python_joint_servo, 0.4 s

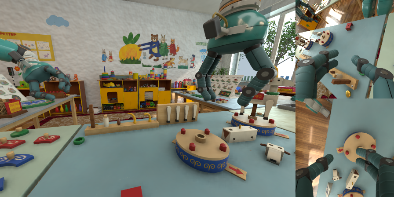R joints 103 62 -60 116 99 -98 41, 431 -130 209, 0 0 -100, 79 62 -1, 45, tips 0 -32 146, 12 30 147, -12 30 147. L joints 86 81 -71 61 -28 99 115, 498 343 200, -25 -80 -54, -53 58 -62, 26, tips 0 22 146, 12 -21 147, -12 -21 147. Torso joints 412. Base. Head 6 12. Camera 193 10 249, 97 11 -21, 11 -99 0
right.servo_j([1.806, 1.074, -1.055, 2.032, 1.721, -1.718, 0.715])
right.gripper.move(0.045)
right.move_thumb(0.000, -0.032, 0.146)
right.move_index(0.012, 0.030, 0.147)
right.move_middle(-0.012, 0.030, 0.147)
left.servo_j([1.502, 1.407, -1.232, 1.060, -0.482, 1.733, 2.013])
left.gripper.move(0.026)
left.move_thumb(0.000, 0.022, 0.146)
left.move_index(0.012, -0.021, 0.147)
left.move_middle(-0.012, -0.021, 0.147)
torso.move(0.412)
base.move(0.000, 0.000, 0.000)
head.move(0.111, 0.209)

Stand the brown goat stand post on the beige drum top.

right.servo_j([1.695, 1.167, -1.086, 1.801, 1.621, -1.651, 0.852])
right.gripper.move(0.050)
right.move_thumb(0.000, -0.034, 0.145)
right.move_index(0.012, 0.033, 0.147)
right.move_middle(-0.012, 0.033, 0.147)
left.servo_j([1.665, 1.270, -1.219, 1.028, -0.860, 1.767, 1.605])
left.gripper.move(0.027)
left.move_thumb(0.000, 0.023, 0.146)
